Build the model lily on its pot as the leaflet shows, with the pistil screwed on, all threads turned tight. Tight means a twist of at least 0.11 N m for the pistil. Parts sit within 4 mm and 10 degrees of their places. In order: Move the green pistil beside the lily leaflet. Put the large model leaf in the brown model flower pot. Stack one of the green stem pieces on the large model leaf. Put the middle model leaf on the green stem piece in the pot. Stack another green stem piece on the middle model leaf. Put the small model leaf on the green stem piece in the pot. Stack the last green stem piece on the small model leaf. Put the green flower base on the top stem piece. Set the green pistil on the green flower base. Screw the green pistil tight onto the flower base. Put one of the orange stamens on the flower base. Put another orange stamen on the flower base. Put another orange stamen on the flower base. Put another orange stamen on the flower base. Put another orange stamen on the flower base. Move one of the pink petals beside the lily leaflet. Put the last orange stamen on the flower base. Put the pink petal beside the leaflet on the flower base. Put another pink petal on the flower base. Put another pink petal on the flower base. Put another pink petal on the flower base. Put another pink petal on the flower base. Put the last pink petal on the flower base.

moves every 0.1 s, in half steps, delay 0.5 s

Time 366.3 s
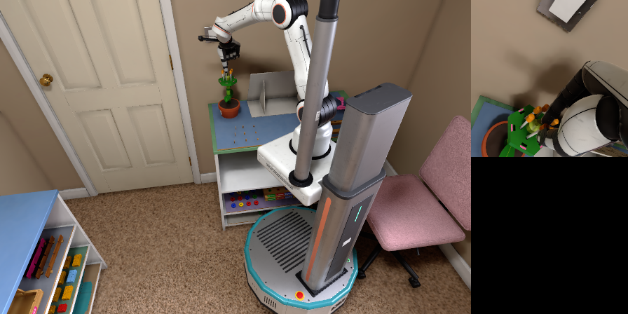C542 R479678625501600502510498599000t519553677i523581679m509564591r485560582l469558574e542576515

hold
R503502497
R501508496t503509498
R500512497
R501512499t503507498i501495498
R503506500t500502499i500498499
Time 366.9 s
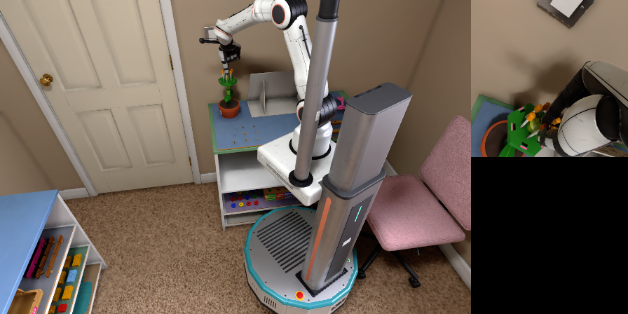C542 R480680625501600501510498599000t519553677i523581679m509564591r485560582l469558574e542576516

Rt499499500i500501500
Rt499498500
Rt500498500i500502500
Rt500498500i500502500
Rt500494500i499505500m500499502r500499502l500499502
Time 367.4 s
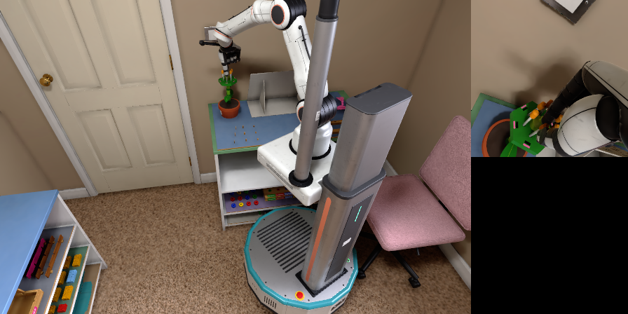C542 R480683625501600501510498599000t520553677i523582679m509564591r485560582l469558574e541577516

Rt501496500m500499507r500500504
Rt502498499m499501506r500500505l501496505
Ri499503500m499501506r500500505l502497505
R501496499m500500503r500500504
R501478499t500501500m500500503r500500503l501500503
R510460498t500497500i499503500m500500503r500500503
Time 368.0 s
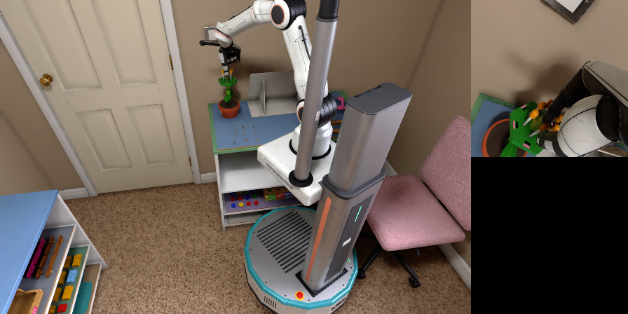C542 R480683625501600501510498599004t519549678i523584678m509564592r485560582l469558574e541577516

R546458493503498500500t500491500i499508500m500500503l500500502
R587472490506498500500t500486500i499513500r500499502l500501502
R610484489507500501500t500485500i500514500m500499502
R611492490507502501500i500509500r500499501l500501502
R611500490507502501500m500499502r500499501
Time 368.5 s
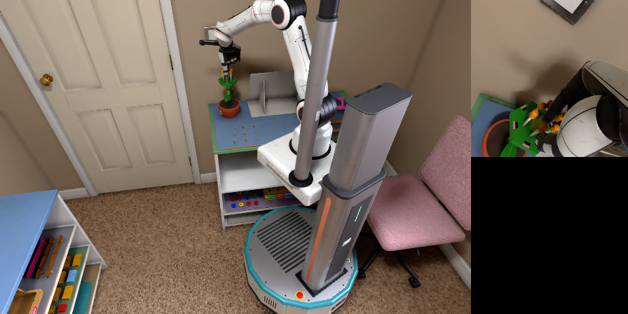C542 R479680625501600502510498599008t521547677i522589678m509563600r486559590l470554581e542576515

R613502489506504500500r500499501
R613504486506504500500r500499501
R613506489506504503500
R613510489506506503500
R610512489506508503500
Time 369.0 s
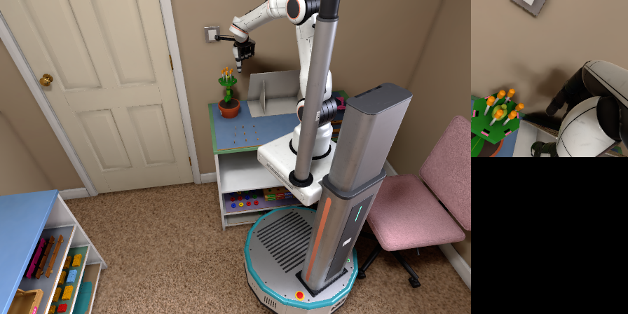C542 R504674623500600508510492599033t521529677i521605678m509562604r486558593l470555584e557568503

R610514489504508501500
R610516489503508503500
R611518490503508503500
R613520489503510503500
R607524489502510504500
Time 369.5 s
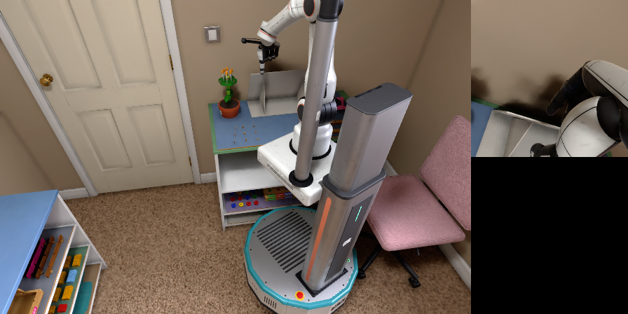C542 R534676621497599513514487598034t521528677i521605678m509562605r486557594l469555585e566565493

R606526490502510504500
R602526492502510504500
R590524493502510504500
R587524493502508504500
R594530491499508504500
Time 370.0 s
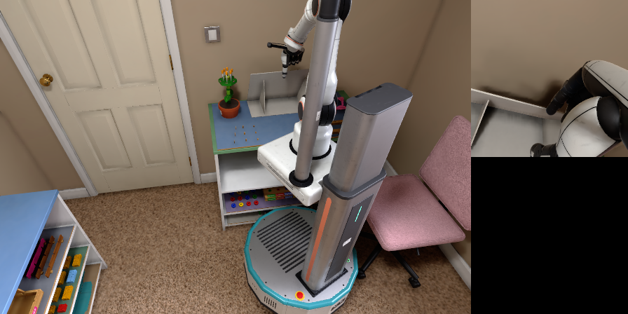C542 R564682618494598516522485597034t521528677i521605678m509562605r486557594l469555585e570565489

R600538491499510507500
R602546492499510510500
R597556494499510510500
R590562493498508509500
R585570493496506510500
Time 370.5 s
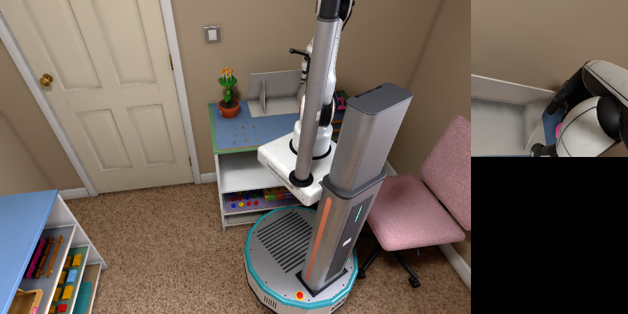C542 R589691616489598518530486594034t521528677i521605678m509562605r486557594l469555585e574566496

R576580493498506511500
R563588495499504513500
R548594498498502514500
R533590500498500511500
R518578500498500509500
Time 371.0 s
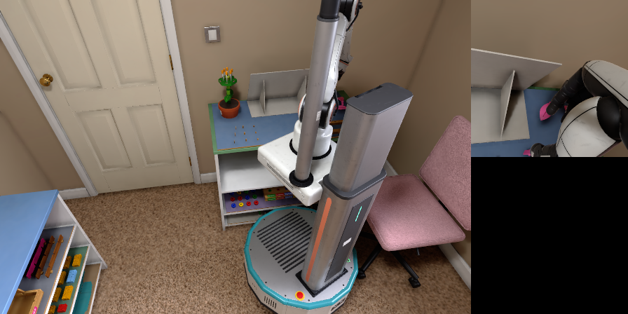C542 R613705615481597517537491592034t521528677i521605678m509562605r486557594l469555585e584570509

R508554500499500504500
R500522500
hold
hold
R500498500500500500500
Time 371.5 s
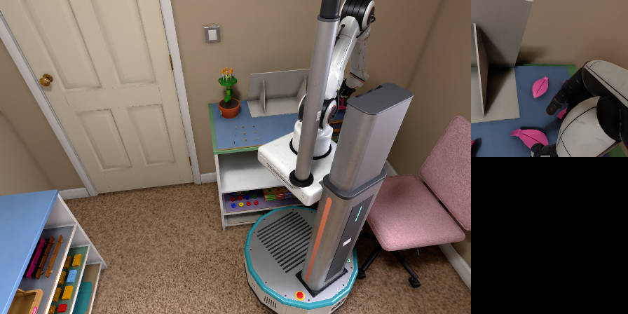C542 R628731613467593514539500592034t521528677i521605678m509562605r486557594l469555585e607587528

hold
hold
hold
hold
hold
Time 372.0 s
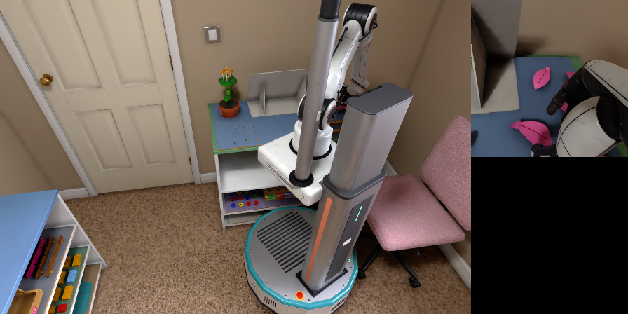C542 R628736613466593513539501592034t521528677i521605678m509562605r486557594l469555585e608589529

R496498499
R494498497
hold
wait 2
R500520506500504497500
R502540513498506496500
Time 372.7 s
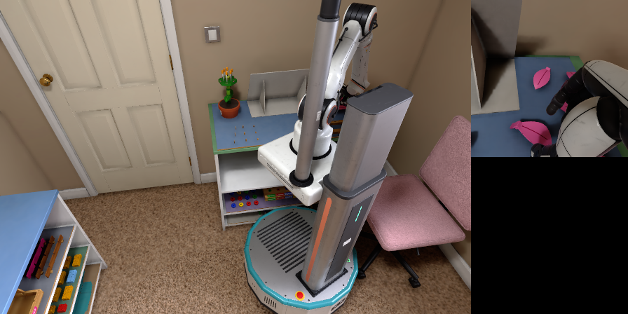C542 R628736613466593513539501592034t521528677i521605678m509562605r486557594l469555585e608589529

R500548508
R500540503500502497500
R499530499
R499522499
R499512499
R499502499500502500500
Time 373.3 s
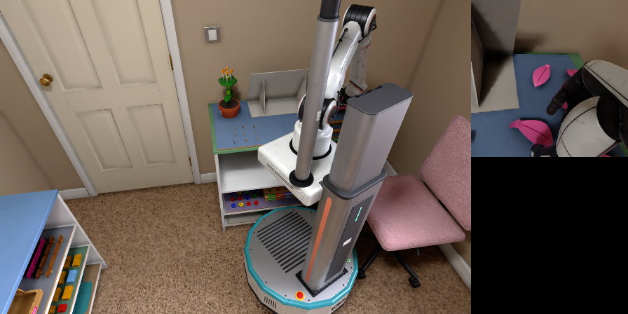C542 R629742615467594513541502591034t521528677i521605678m509562605r486557594l469555585e610594534

R499498499
Rt500503500i500496500
Rt500505500i500494500
Rt500505500i500494500
Rt500504500i500493500
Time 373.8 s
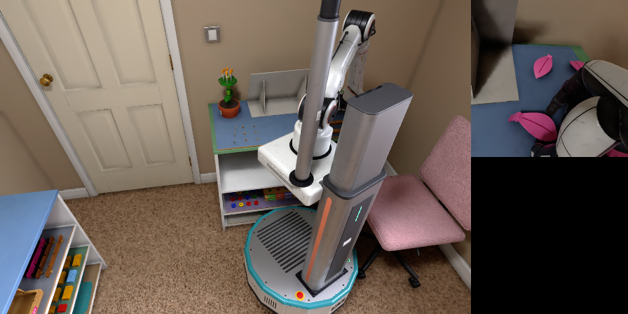C542 R629749615468594514542501591034t521528677i521605678m509562605r486557594l469555585e611597536

Rt500504500i500493500
Rt500504500i500493500
Rt500501500i500497499
Rt500503499i500496498m500500498r500500498l501500498
R499496499m500500496r500500496l501500496
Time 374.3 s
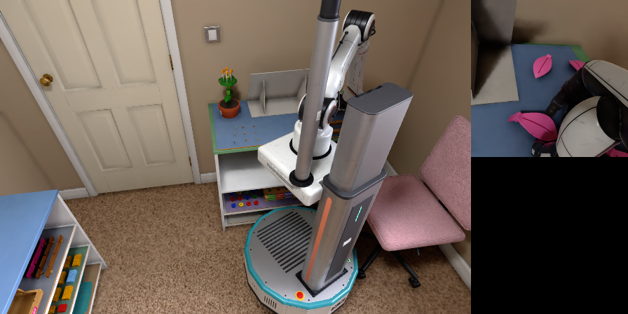C542 R629749615468594514543501590026t521533677i521599678m509562605r486557594l469555585e611597536

R499486499t500506499i500495499m500499495r500500496
R499472499t500505500m500500496r500501496l500501497
R499462499
R500460500
R499476499t501505499m499500498l501500499
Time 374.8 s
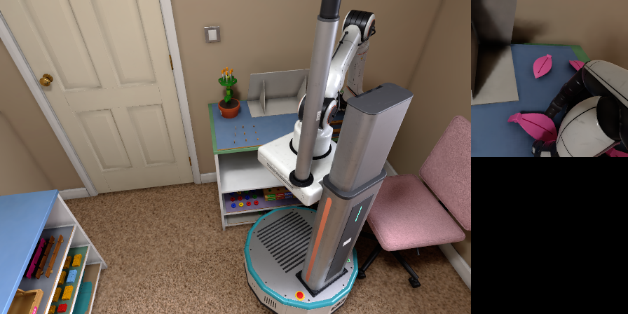C542 R629749615468594514543501590023t521534677i521594678m509562604r486557593l470555584e611597536

R499490499
hold
hold
R496460499500502494500
R490418499499504489500
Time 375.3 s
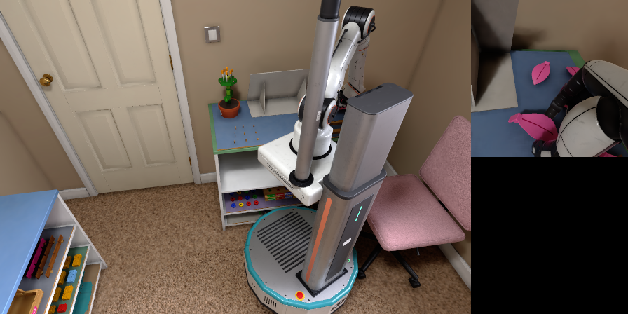C542 R629741615469594514543501590022t521534677i521594678m509562599r486558588l469557580e608592533

R480392498501504484500
R469390499501502484500
R459390501499502483500
R450394501499502483500
R441400500499502483500
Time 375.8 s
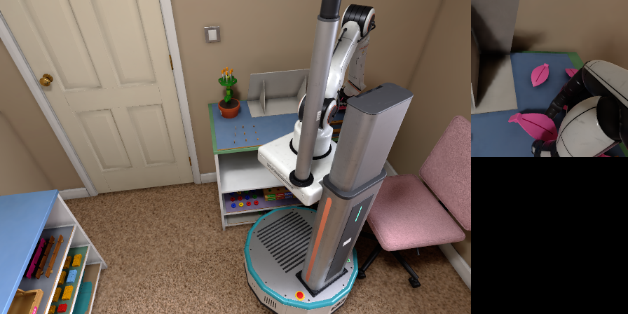C542 R629735615471595514544500590022t521535677i521594678m509562598r486558588l470556579e603586528

R431404502499500483500
R419412503499500486500
R412422502498500487500
R405432501497498489500
R401442502497496492500
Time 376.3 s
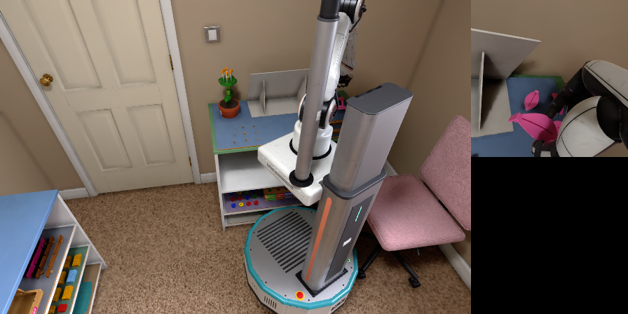C542 R620706616487598516546492588022t521535677i521594678m509562598r486558588l470556579e583570509

R394446504495496493500
R394452504494498495500
R391456504494498495500
R388460504493498496500
R386464504491498498500
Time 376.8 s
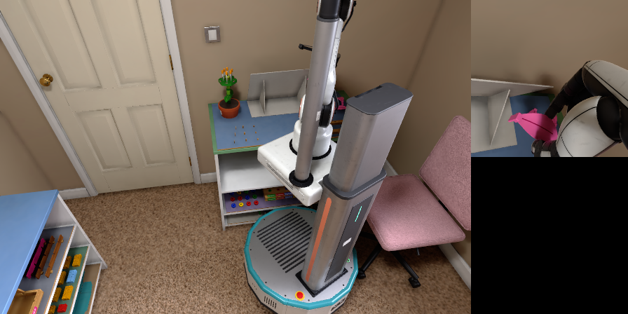C542 R602685616500599515546487588022t521535677i521594678m509562598r486558588l470556579e572565493

R387470506489500498500
R387476506489502498500
R381482506487502499500
R381486506487502499500
R381492506487504499500
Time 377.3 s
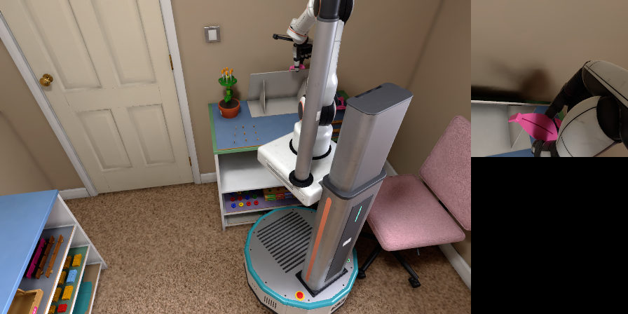C542 R571670617507599511544487589022t521535677i521594678m509562598r486558588l470556579e569565486

R386498504487506499500
R386504504487506499500
R387510506487506499500
R384518506487508499500
R393532505487510499500
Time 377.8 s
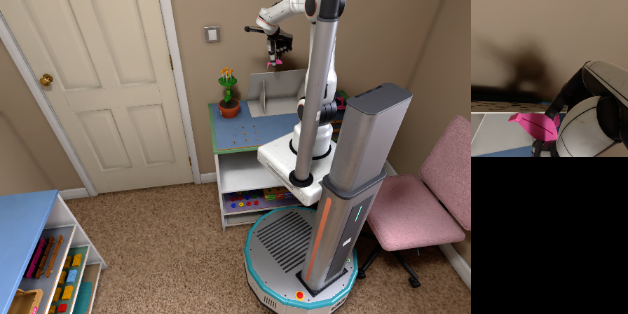C542 R540665618511599502546493589022t521535677i521594678m509562598r486558588l470556579e561567498

R407542505487510499500
R438546503490510499500
R466542502493508499500
R489526501494506500500
hold
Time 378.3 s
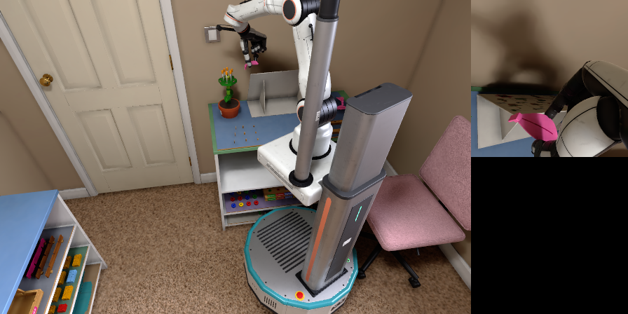C542 R512667619514599491552501585022t521535677i521594678m509562598r486558588l470556579e548573512

hold
hold
hold
hold
R504500498
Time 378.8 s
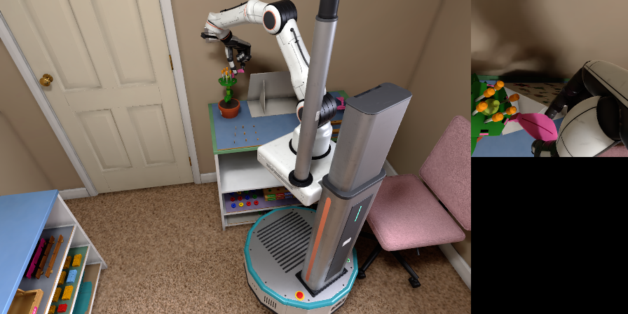C542 R497678619515597481560506580022t521535677i521594678m509562598r486558588l470556579e535584524

hold
hold
R503498500
hold
Rt499506499r500501499l500500499
R499506499t499507498i501494499m500500499r500501498l500501498
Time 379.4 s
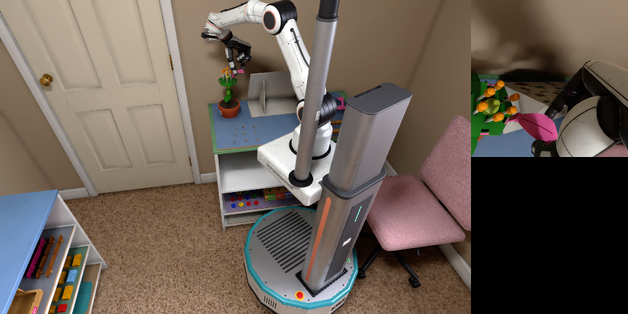C542 R497678619514597481560507580022t521535677i521594678m509562598r486558588l470556579e535583524

R494514500499500499500m500500498r500501497
R496516499t500506499m500500497l500501498
R499512499
R506512500
R510516501
R508514500
R503508497
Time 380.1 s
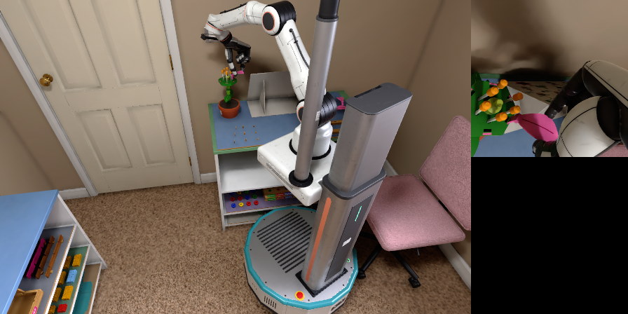C542 R496680620515597480560507580022t520535676i521595678m509562596r486559585l469558577e534585525

R501502499
R501500499
hold
hold
hold
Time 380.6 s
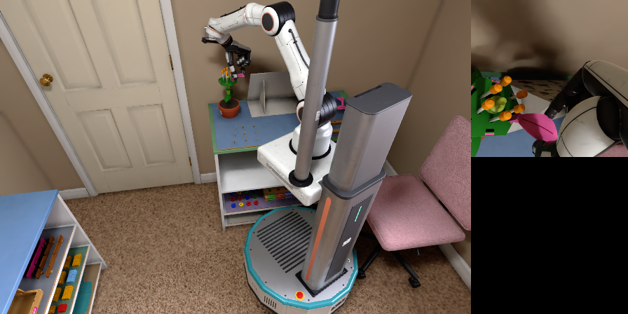C542 R497684620515597480560507580022t520535677i522594678m509562595r486559585l469558577e534585526

R500504500
R499508501
R499512501
R500510500t501505499i500496499r500500499
Rt500502500i500498500
R501500499t500499500i500501500r500500501
Rt500498500i500501500r500500501
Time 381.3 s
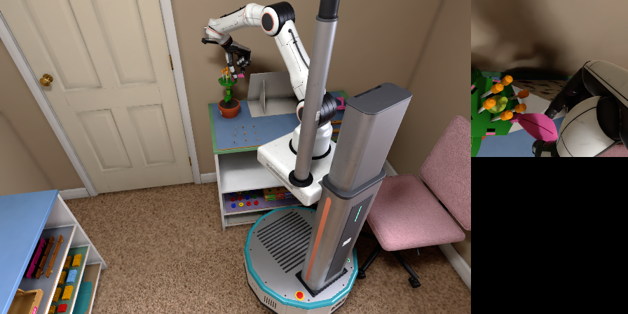C542 R497685620515597480560507580022t520535677i522594678m509562595r486559585l469558577e533586526

Ri500502500
Rt500498500i500502500
Rt501495500i500507500m500500502r500500501l500499501
Rt501496500m500498505r500500503l500499502
Rt501498500m500500507r499501505l500500504
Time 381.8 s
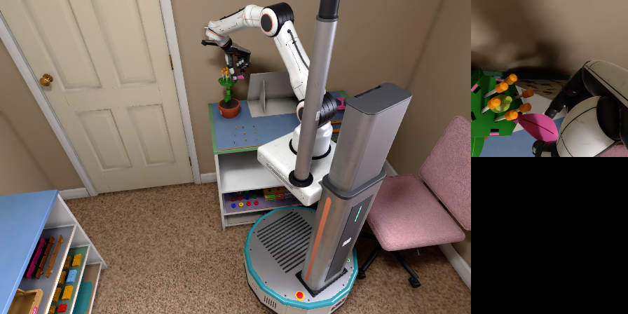C542 R496687620515597480560507580024t520534677i521596678m509562595r486559585l469558576e533586527

Rm500500507l500501504
R501496499m500500503r500500503l500500502
R501478499m500500503r500499502l500500502
R505460494t501499500i500501500r500499502
R521452465500498500500m500501502r500499502l501500502
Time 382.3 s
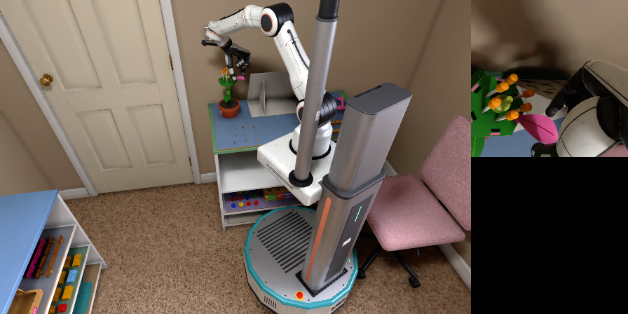C542 R496687620515597480560507580031t520529677i521603678m509561598r486559587l469557578e533586527

R542458436499496499500r500499502l501499501
R566464433500494497500l501499501
R588472445500494497500r500499501
R600482458497494497500l501499501
R603488469497496497500
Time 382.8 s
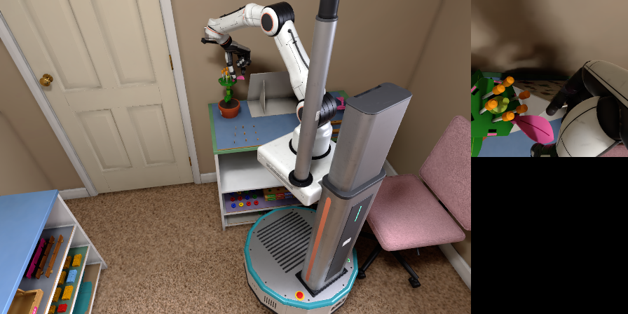C542 R497682619515597481559507580033t521529677i521604678m509561604r486558592l469557582e536583523

R606492478498496496500
R608494482498494496500
R607498486498494496500
R607502489500494494500
R607504492500494494500
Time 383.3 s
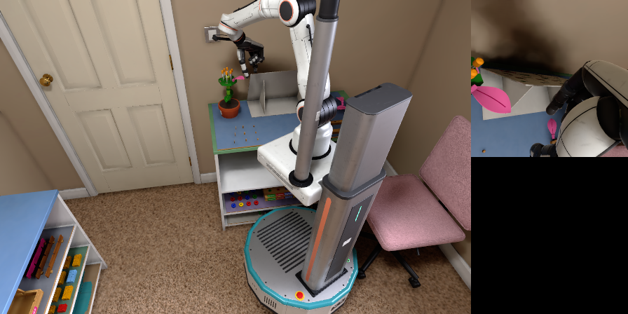C542 R518674605517597481555506583034t522528677i521605678m509562605r486557594l470556584e552570506

R609508496501494496500
R608510500501494496500
R608512500501494496500
R605516503501494496500
R608520506503492494500
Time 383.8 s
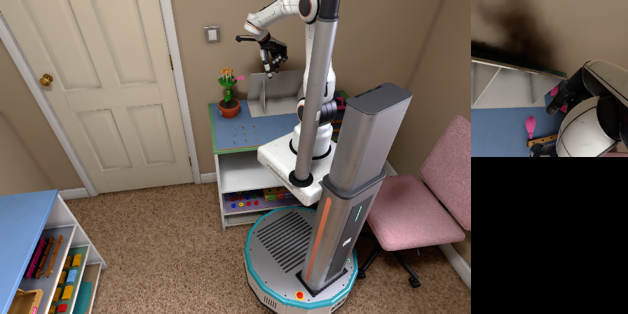C542 R544674601520596481550506586034t522528677i521605678m509562605r486557594l470556584e562566497

R607522510501492493500
R604524510503494494500
R603528512503494494500
R600530515503494494500
R597536518503494494500
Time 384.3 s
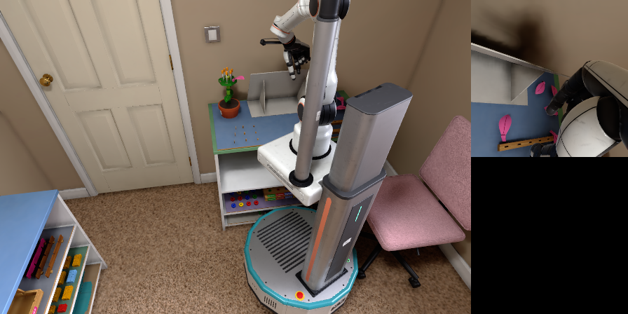C542 R573677601523596482545506589034t522528677i521605678m509562605r486557594l470556584e568565490

R597540521503492494500
R596544522503492494500
R593548525503494494500
R586554527503494494500
R584560530504494496500
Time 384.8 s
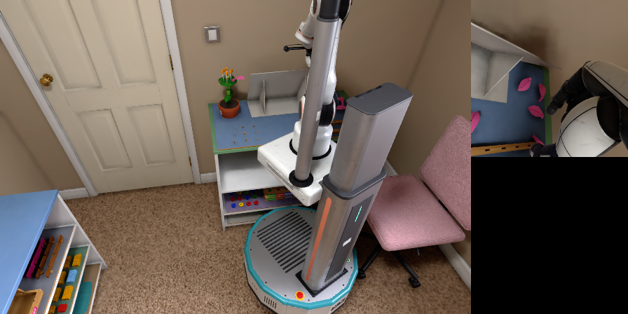C542 R604685605527595484539505592034t522528677i521605678m509562605r486557594l470555584e571566497

R577566534504494496500
R568570538503494494500
R560576541503494494500
R550580543504494496500
R538584545503494497500
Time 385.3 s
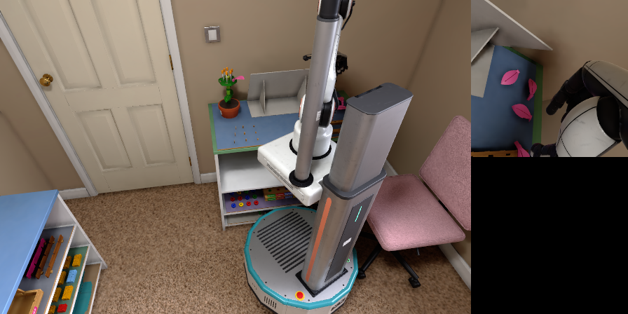C542 R629700612531594485533504594034t522528677i521605678m509562605r486557594l470555584e580571513

R526586545503494497500
R513574542
R503556532506498497500
R500526521
hold
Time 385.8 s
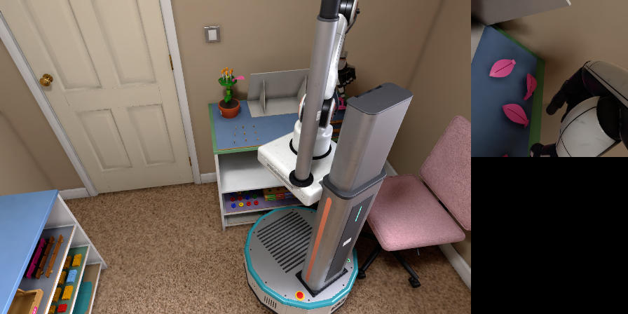C542 R646721622533593487528503596034t522528677i521605678m509562605r486557594l470555584e592585533

R499496504
hold
hold
hold
hold
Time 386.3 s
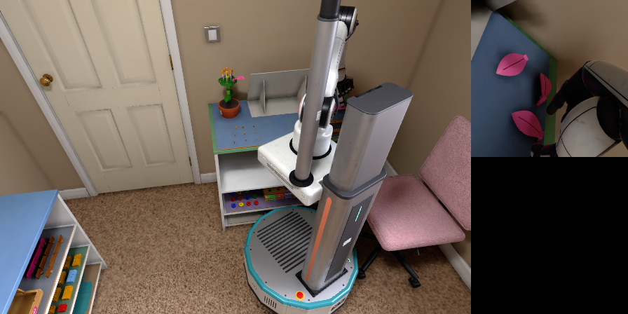C542 R649737629535593488526503597034t522528677i521605678m509562605r486557594l470555584e596594542

hold
R496496499
hold
hold
hold
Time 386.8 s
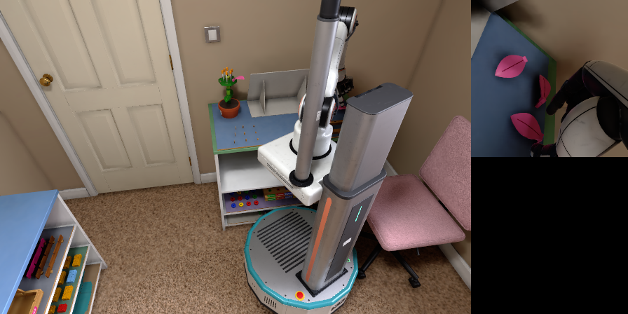C542 R649737630535593489526501597034t522528677i521605678m509562605r486557594l470555584e596594542

R500520506499498499500
R502542513498498496500
R502550510
R500540506
R499532501
R500522500
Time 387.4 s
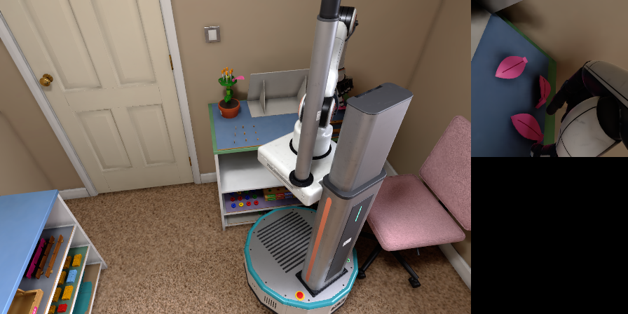C542 R649737630535593490525501597034t522528677i521605678m509562605r486557594l470555584e596595543

R500510497
R500502497
hold
R499498499t500503500i500496500
Rt500505500i500494500
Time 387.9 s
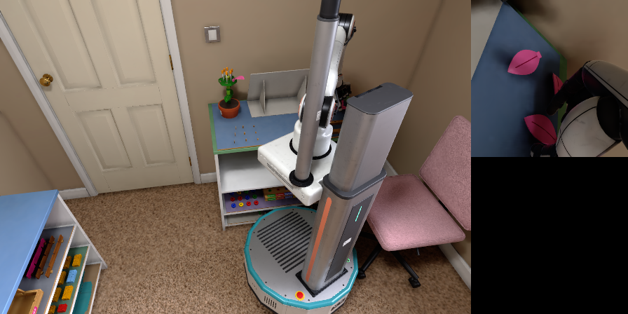C542 R649749632537592489525502597034t522528677i521605678m509562605r486557594l470555584e598603549

Rt500505500i500494500
Rt500505500i500493500
Rt500504500i500493500
Rt500504500i500493500
Rt500501500i500497499
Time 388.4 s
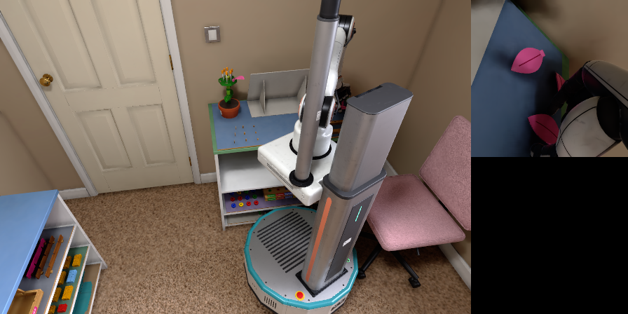C542 R649750632537592489525502597033t522529677i522604678m509562605r486557594l470555584e598603549

Rt500503499i500496498m500500497r500501497l500500498
R500496497m500500496r500500496l500501497
R500484497t500506499i500495499m500500495r500500496l500501497
R500472500i500496500m500500496r500501496l500501497
R500462500i500497500
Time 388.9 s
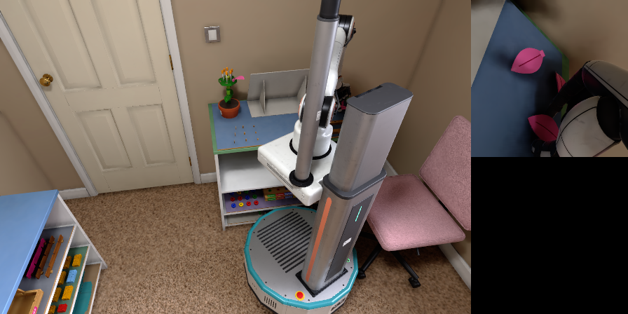C542 R649750632537592489525502597022t522535677i522595679m509562605r486557594l470555584e598603549

R499462499t500501500
R500472497t500502500i500498500m499500507r500499506l501499505
Rt500503501i500497501
hold
Rt499504500i500495500
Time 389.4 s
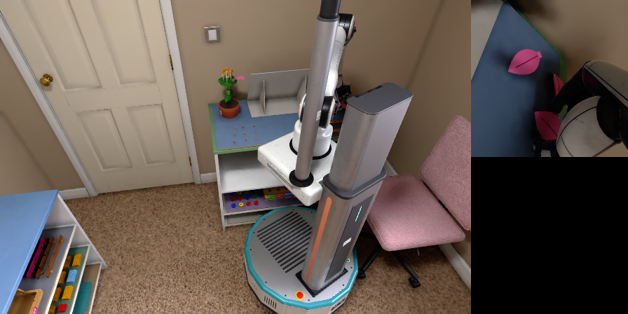C542 R649746632537592489525501597016t522539676i522591678m509562599r486558588l469557580e597600547

Rt499506500i500494500
Ri500494500
Rt500505500i501494500
Rt500505500i501493500
Rt500505500i501494500
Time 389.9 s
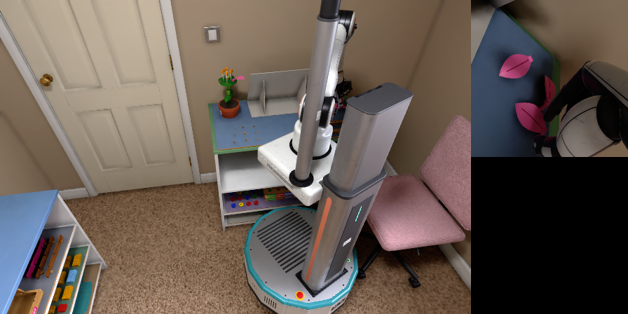C542 R649742632537592489525502597011t522542677i522588679m508562605r486557594l470556585e597598546

Rt500505500i501494500
R498492496t500499500i499506500
R496474486501502501500t500492499i498513499
R493464481502502504500t500499500i499505500
R496474486t500497500i499505500
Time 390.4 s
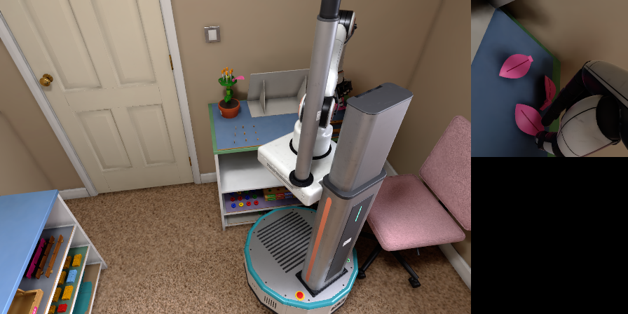C542 R649742632537592489525502597000t521550677i523578679m508562606r486557594l470556585e597598546

Rt500493500i499507500
Rt500486500i499514500
Rt500483500i499518500
Rt500486500i499515500
hold
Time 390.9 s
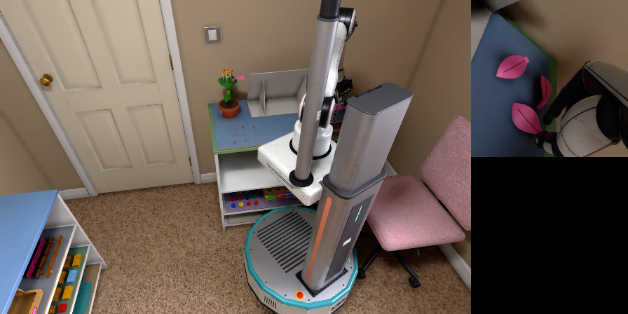C542 R648737630535593490525501597002t521549677i522583679m508562606r486557594l470556585e596594542

hold
Ri500501500
hold
hold
hold
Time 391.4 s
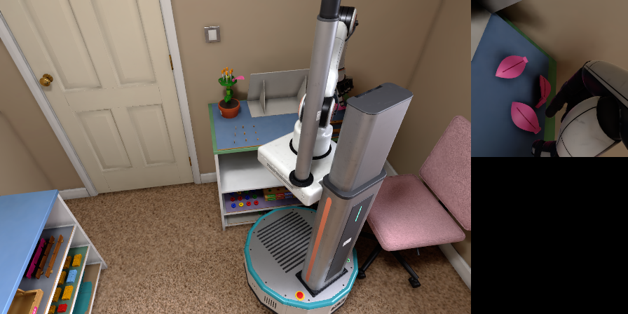C542 R648737629535593489526502597031t521530677i521603678m508562606r486557594l470556585e596594542

R499490504501502499500
R501484511500504497500
R502480521499506499500
R504482525499506499500
R503490524499506499500
R500498518
R499500510501502499500
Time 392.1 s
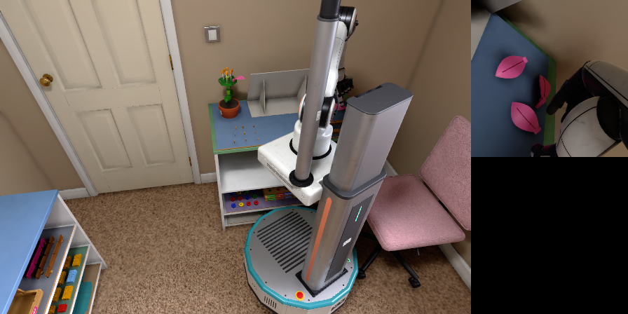C542 R648736630535593489526501597034t521528677i522605678m508562606r486557594l470556585e596594542

hold
hold
hold
R505470483508502512500
R511444467517508526500
